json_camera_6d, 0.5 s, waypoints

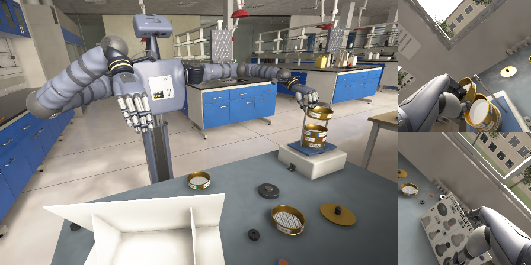R -162 -31 555, 5 92 38, 52 30 -80, 96, tips 15 -12 123, 21 106 124, 4 106 125, -13 107 122, -28 104 102. L 522 -111 949, 23 97 9, -48 3 88, 0, tips 16 -38 124, 21 -55 125, 4 -49 125, -12 -51 121, -28 -62 109. Base. Camera 574, -5 -93 -38
{"right": {"position": [-0.162, -0.031, 0.555], "rotation": [0.852, -0.239, 0.466, 0.521, 0.296, -0.801], "gripper": 0.096, "thumb": [0.015, -0.012, 0.123], "index": [0.021, 0.106, 0.124], "middle": [0.004, 0.106, 0.125], "ring": [-0.013, 0.107, 0.122], "little": [-0.028, 0.104, 0.102]}, "left": {"position": [0.522, -0.111, 0.949], "rotation": [-0.848, 0.239, -0.473, -0.479, 0.034, 0.877], "gripper": 0.000, "thumb": [0.016, -0.038, 0.124], "index": [0.021, -0.055, 0.125], "middle": [0.004, -0.049, 0.125], "ring": [-0.012, -0.051, 0.121], "little": [-0.028, -0.062, 0.109]}, "base": [0.000, 0.000, 0.000]}

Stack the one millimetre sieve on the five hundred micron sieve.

{"right": {"position": [-0.162, -0.031, 0.555], "rotation": [0.852, -0.239, 0.466, 0.521, 0.295, -0.801], "gripper": 0.096, "thumb": [0.015, -0.012, 0.123], "index": [0.021, 0.106, 0.124], "middle": [0.004, 0.106, 0.125], "ring": [-0.013, 0.107, 0.122], "little": [-0.028, 0.104, 0.102]}, "left": {"position": [0.524, -0.073, 0.970], "rotation": [-0.848, 0.239, -0.472, -0.478, 0.035, 0.877], "gripper": 0.000, "thumb": [0.013, -0.051, 0.119], "index": [0.021, -0.048, 0.123], "middle": [0.004, -0.043, 0.122], "ring": [-0.012, -0.049, 0.120], "little": [-0.028, -0.063, 0.109]}, "base": [0.000, 0.000, 0.000]}
